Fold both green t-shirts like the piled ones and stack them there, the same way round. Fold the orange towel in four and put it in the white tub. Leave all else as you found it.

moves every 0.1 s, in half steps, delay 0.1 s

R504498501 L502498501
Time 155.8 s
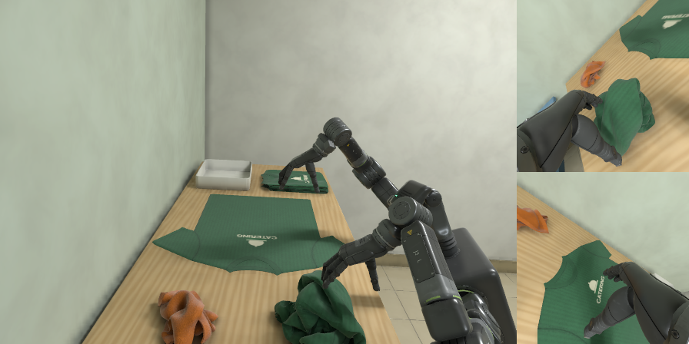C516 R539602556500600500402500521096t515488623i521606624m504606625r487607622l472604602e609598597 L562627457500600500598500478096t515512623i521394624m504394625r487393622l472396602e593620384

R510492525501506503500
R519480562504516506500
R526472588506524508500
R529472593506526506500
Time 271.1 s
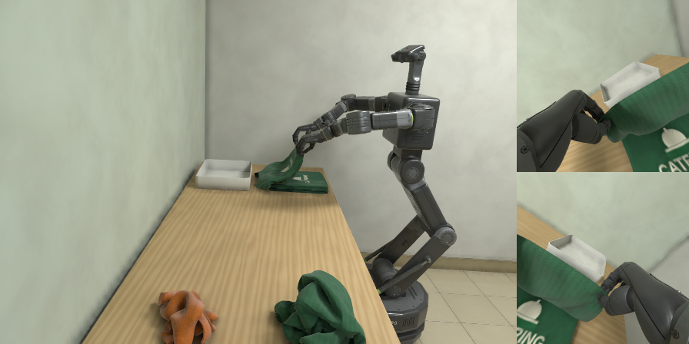C516 R565617790466594490406466503001t514545622i516561625m504560626r487553622l473555609e647564859 L564617732467594512594534497000t520455621i516439625m504442625r488447622l472445609e608561649

R541540497500502494500 L541540497500500494500e501520504
R541540497500500494500 L541542497500500494500e501520504
R539540497500500494500 L541540497500500494500e501522503
R539542497500500494500 L541540497498500493500t500472484e502528505
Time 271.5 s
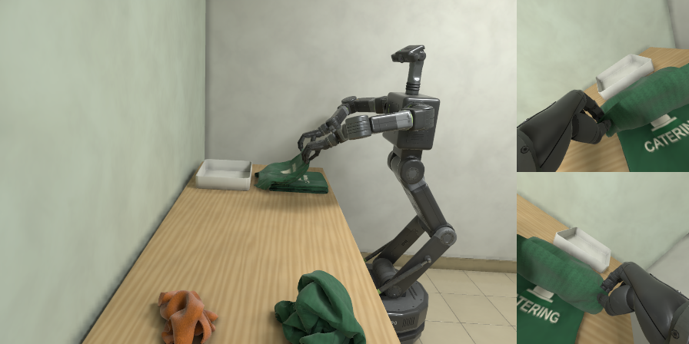C516 R574627790470595490405470503001t514544622i516561625m504560626r487553622l473555609e650567860 L572627732471595512596529497000t520455621i516439625m504442625r488447622l472445609e608566649

R541540497500500494500 L541542497498500493500e502526505
R539540497500500494500l500499500 L539540497500500494500e503524503
R535534497500500494500 L535534497502500494500
R530530498500500494500 L530530498500500494500
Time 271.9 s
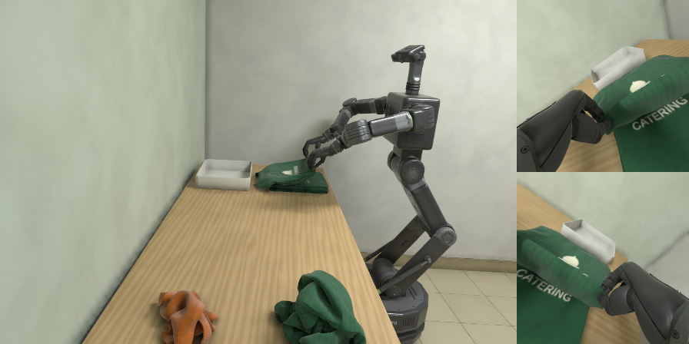C516 R581635789474596490403474503001t514544622i516561625m504560626r487553622l473555610e652571861 L579635732475596511597525497000t520455621i516439625m504442625r488447622l472445609e609572650

R526524498500500494500 L526526498499500496500
R527524497r500499500 L527524497499500496500
R527524497499500496500 L527524497500500494500
R527526497499500496500e501506498 L527526497
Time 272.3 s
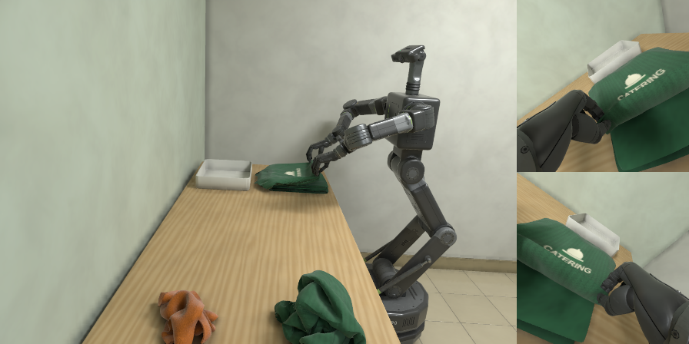C516 R588642789478597490402479503001t514544622i516561625m504560626r487553622l473554609e654573861 L586642732479597511598521497000t520455621i516439625m504442625r488447622l472445609e610577651

R526526498500500494500 L527526497499500496500
R526524498 L527524497499500496500e502514505
R526520498i504476491 L524520498501500496500e502512505
R524516498 L524518498e502512505
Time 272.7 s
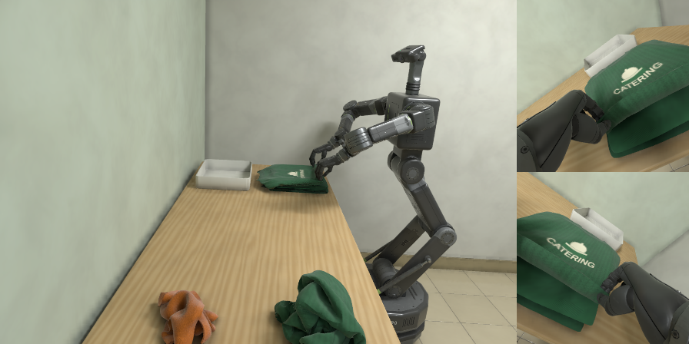C516 R592647789482598490402482503001t514544622i516561625m504560626r487552622l473554609e654574861 L590647731482598510598518497000t520455621i516439625m504442625r488447622l472445609e611580651

R522514497 L522516497
R520514497m500487494 L520514498
R514508496t506531482 L513508498
R507504498i504476490
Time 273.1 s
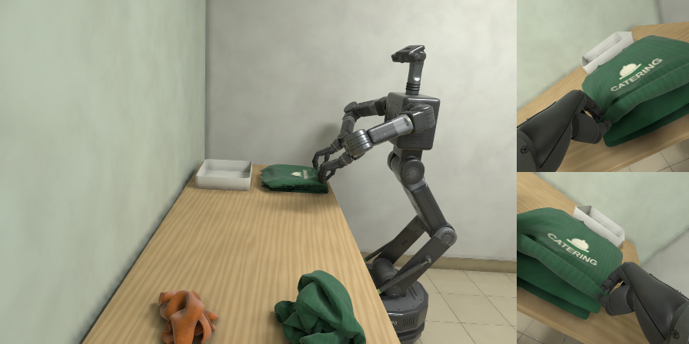C516 R597651789482598490402482503001t514544622i516560626m504560626r487552622l473554609e656577861 L595651731483598511598517497000t520455621i516439625m504442625r488447622l472445609e611583652

hold
hold
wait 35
R510498497 L510498497499500502500
R516494497499500502500 L514494496501500504500
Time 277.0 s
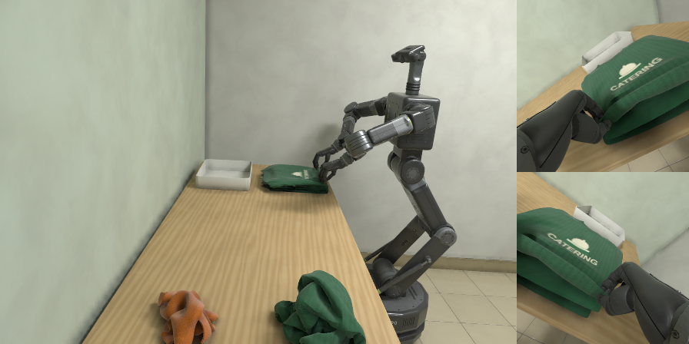C516 R598652789481598490402482503001t514544622i516560626m503559626r487552622l473554609e656577861 L596651731483598511598518497000t520455621i516439625m504442625r488447622l472445609e611583652

R518494498501500504500 L516492497501500504500
R515492499 L516492497
L509494499499500502500
R504496499 L503496499
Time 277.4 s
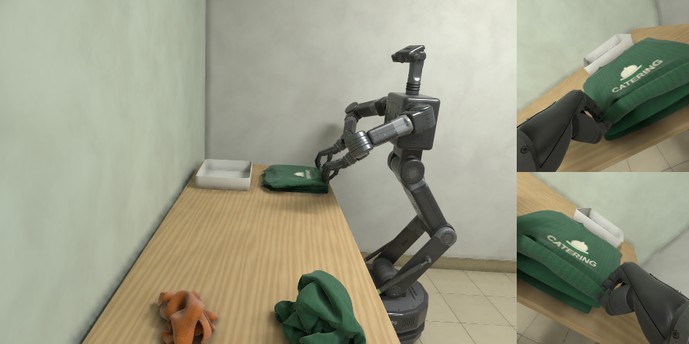C516 R600650789479597490402480503001t514544622i516560626m503559626r487552622l473554609e658577862 L599650731480597511598520497000t520455621i516439625m504442625r488447622l472445609e612584653

L501498498
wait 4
R501500498 L499500497
hold
R501500498
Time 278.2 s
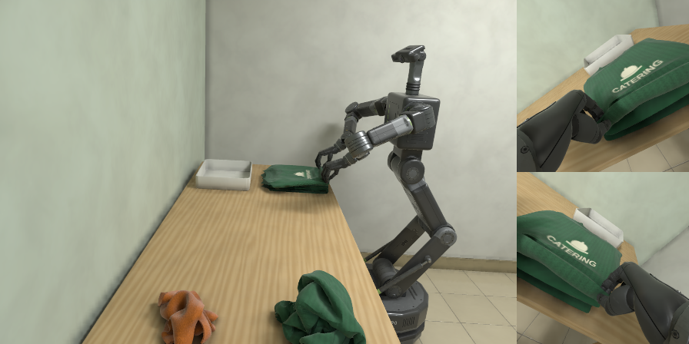C516 R601650789479597490402480503001t514544622i516560626m503559626r487552622l473554609e658577862 L599650731480597511598521497000t520455621i516439625m504442625r488447622l472445609e612584653

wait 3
R503498499t505528485i504477491m502488495 L503500497t500475486i504522491
R505498498t503514493i504484494m501493497r500503500l499503500 L507500498t498489495i504516495m500505498r500497500l500496500
R507498498t501495501i503497499m501500499r500508500l500505499 L507498498t495506502i503505499m500498500r500492500l500493500
R508498496t499491502i502499499m500500499r500507500l500505500 L507498498t494511503i503501500l500493500
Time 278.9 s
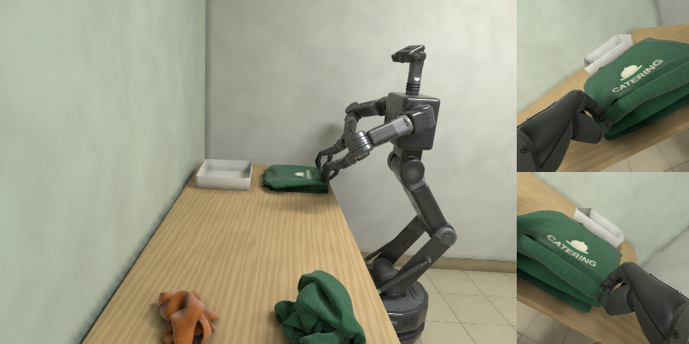C516 R601650789479597490402480503001t516543622i519560626m504559626r487552622l473554609e658577862 L599650731480597511598521497000t521456622i518439626m504442625r488447622l472445609e612585653

R508498496499500502500t498485502i502506500m500506500r500509500l500511500 L507498498t493517502i503495499m500492500r500492499l500493500
R508498496t499491501i502503500m500502500r500503500l500505500 L509498499t495510501i502499499m500497500r500498500l500497500
R507496498t499490500i501507500m500507500r500507500l500508500 L507496498t497511500i501494499m500494500r500494500l500493500
R507494498t500499500i500501500m500502500r500503500l500503500 L507496498t500502500i500498500m500498500r500497500l501496500
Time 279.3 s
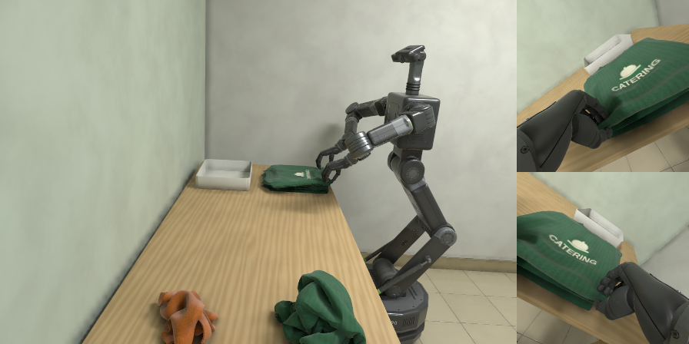C516 R602651789479597490402479503015t515532624i521562625m504562625r487561622l472563609e659577862 L600650731480597511598520497017t515469624i521437625m504437625r488438621l472437609e612585653

R507486498501500498500t500495500i500507500m500507500r500508500l500508500 L505486498t501505500i500492501m500493500r500491500l501491500
R505476498t501499500i500502500m500502500r500503500l500503500 L505474498501500498500t502500500i499497501m500497500r500496500l500496500e494482500
R503468499501500498500t500493500i500508500m500507500r500508500l500508500 L503468497t501506500i499493500m500493500r500492500l500492500
R504466499501500496500t500499500i500501500m500501500r500502500l500502500 L505470498501500496500t500501500i500499500m500498500r500498500l500498500
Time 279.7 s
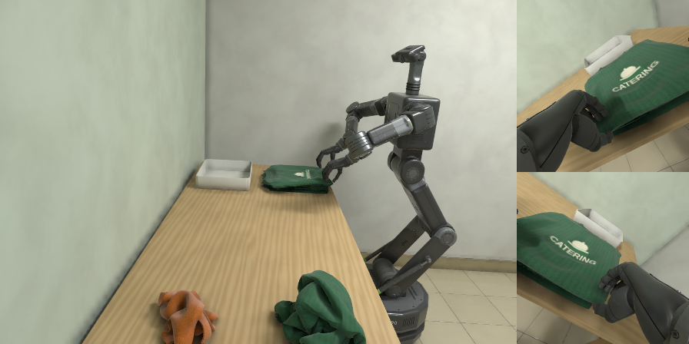C516 R604648788480597490402480503027t515526624i521568625m504568625r487568622l472570609e660576863 L602648731480597511598520497030t515476624i521431626m504431625r488431622l473429610e611584653

R505468498t500494500i500506500m500506500r500506500l500506500 L505470498499500496500t500507500i500493500m500493500r500494500l500494500
R503466497499500496500t500498500i500501500m500502500r500501500l500501500 L503466499499500496500t500502500i500498500m500498500r500499500l500499500
R487458502501500492500t500493500i500507500m500507500r500507500l500507500e494470504 L487456495498500493500t500507500i500493500m500493500r500493500l500493500
R470446507503502491500t500498500i499502500m500501500r500501500l500501500 L471446492497500490500t500501500i500499500m500499500r500498500l500498500
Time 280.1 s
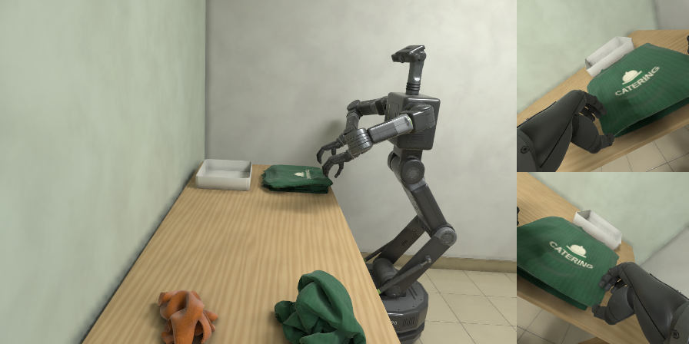C516 R604641788482598490402482503036t515521624i522572625m504573625r487573622l472575609e661573864 L602641731483598511598517497040t515480624i521426626m504426625r488426622l472424610e611581652

R461442508504500489500t500494500i500507500m500506500r500506500l500506500 L461442491495500490500t500507500i500494500m500494500r500493500l500493500e492444480
R461442508503500486500t500498500i500501500m500501500r500501500l500501500 L461444491496500488500t500502500i500498500m500499500r500499500l500499499e495444485
R463440510502500488500t500493500i500507500m500507500r500507500l500507500 L461442491498500489500t500507500i500493500m500493500r500493500l500494500e498446482
R465442509504500489500t500498500i500501500m500501500r500502500l500502500 L463442491498500489500t500501500i500498500m500499500r500499500l500499500
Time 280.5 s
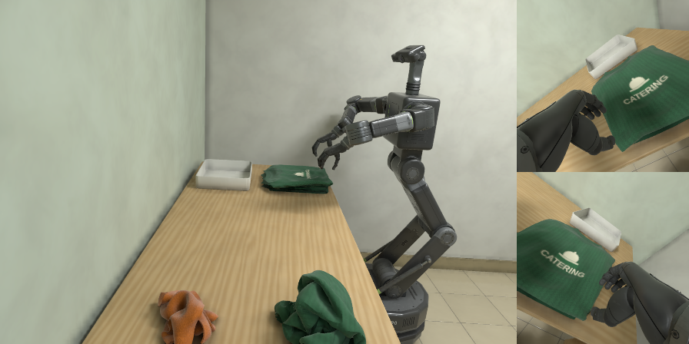C516 R597630791490599492401490503046t515516624i521578625m504578625r487578622l472580609e658565864 L595630730491599508599510497049t515485625i521421625m504421625r488420622l472418610e609570648

R463442508504500489500t500493500i500506500m500507500r500507500l500506500 L463440491496500488500t500506500i500494500m500494500r500494500l501496500
R462442506504500489500i500505500r500505500l501503500 L463442491496500488500l500497500
R459444509503500491500 L458446492497500490500
R456448510503500492500l500502500 L455450490496500494500
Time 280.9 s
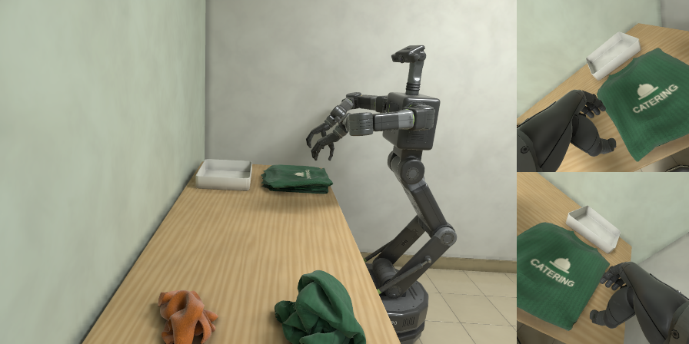C516 R590618793498600494400499503057t514511624i521583626m504583625r487584622l472586610e655559863 L588618728499600505600501496059t515490625i521416626m504416625r488416622l473414610e609561645

R456450512505500493500 L453452488496500494500
R456452512504500495500e476472485 L453452488498500495500e501466496
R454450511504500495500 L453450488498500495500
R454450511504500495500 L453450488495500496500
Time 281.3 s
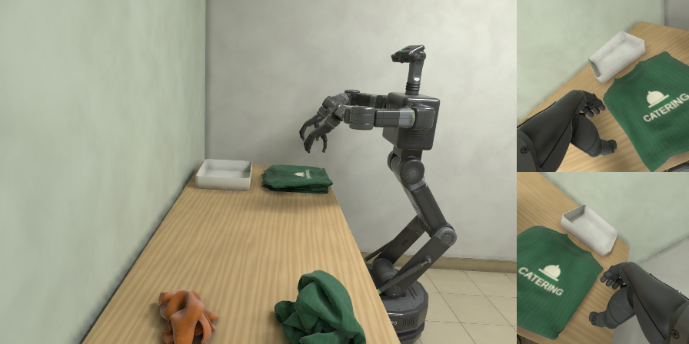C516 R580608796504600497400504503061t514509624i521585625m504585625r487586622l472588609e650554861 L578608726504600503600496496062t515492625i521415625m504415625r488414622l472412610e610554645

R454448511504500495500 L455450490496500494500
R458454511504500495500 L456454491498500495500
R475470506 L473470493
R493488502
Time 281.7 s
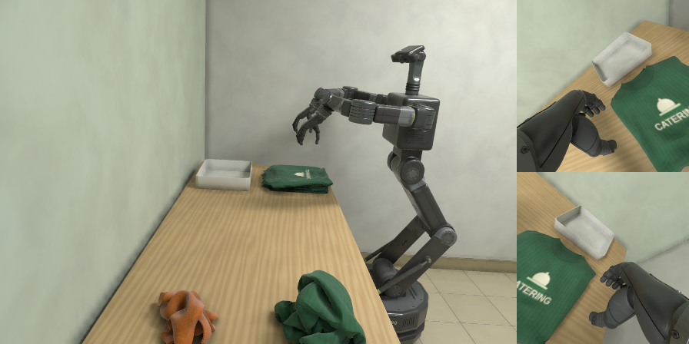C516 R570598799508600499400508503061t514509624i521585625m504585625r487586622l472588609e645550857 L568598724509600500600491496062t515492625i521415625m504415625r488414622l472412610e609549646

R503496499
hold
hold
R522526491498502506500 L524526504502500507500
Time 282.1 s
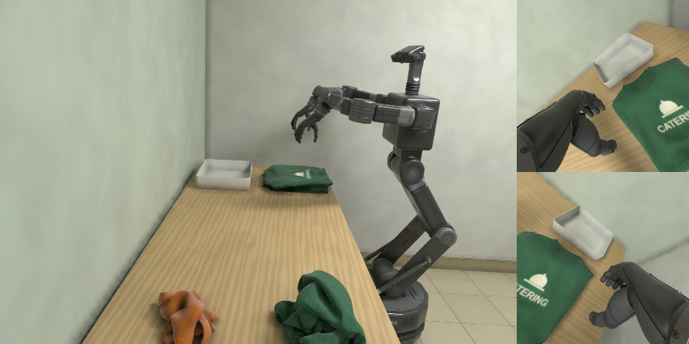C516 R569597799508600500400508503061t514509624i521585625m504585625r487586622l472588609e644549857 L567597724509600500600491496062t515492625i521415625m504415625r488414622l472412610e609548646

R544554484495502513500i500499500 L546554508504500512500t500499500r500501500
R558568480497500516500r500499500 L560566510507500517500i500501500m500501500e503534491
R558562480496500518500i499500500l500499500 L562562511507502517500i500500499m500500501l500501500
R559564478494500517500t501501500i500499500m500499500l500500499 L562564511507502515500t501495500i500502500m500501500
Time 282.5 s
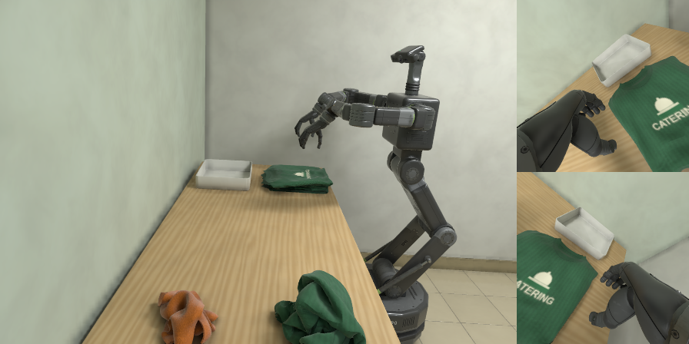C516 R576606797501600498400501504061t514509624i521585625m504585625r487586622l472588609e649554860 L574606726501600502600499496061t515491625i521415625m504415625r488415622l472412610e610553644

R556564479495500515500t501500500i500500499m501500500l500499500 L557566512505502515500t500499500i500501500m500501500
R554564479495500515500t501505500i500498500m500499500e524530510 L555566511505502515500
R554566479494500517500t500501500i500499500m500499500r500499500l500499500 L555566511507500515500m500501500r500501500l500501500
R556564479494502517500t500504500i500497501m500498500 L558564510507500515500t500501500
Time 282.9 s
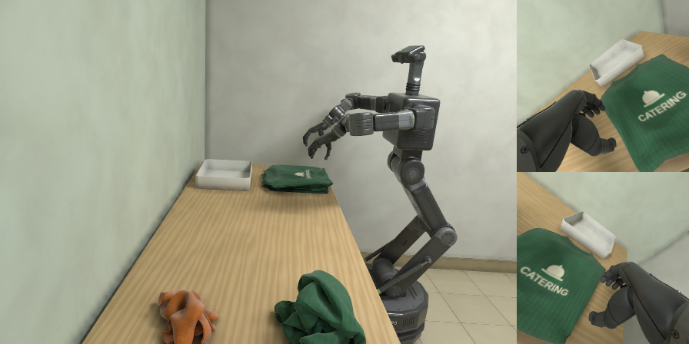C516 R587620792489599494401489504060t515509624i521584625m504585625r487585622l472587609e655561863 L585620728490599507599511495058t515489625i521416625m504416625r488415622l472413610e609563645

R553564481497502516500t500499500i501500500m500499500 L555564511505502515500e500558523
R539554486499500510500i500501500 L540554508505502510500e503546522
R520544492i500501500 L522546504e504534514
R510540495 L513542500e504526508
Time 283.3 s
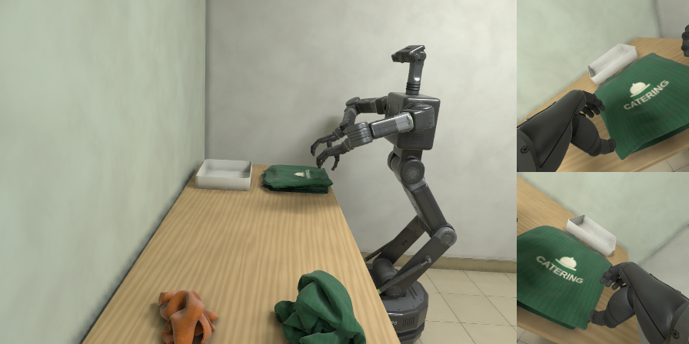C516 R597633789479597491402479505057t515511624i521583625m504583625r487584622l472586609e658570863 L596633731480597511598521495058t515490625i521416625m504416625r488416622l472415610e610574649

R510542495 L511542500
R510542495 L510542501
R510540495 L510540501
R508532496 L506532500
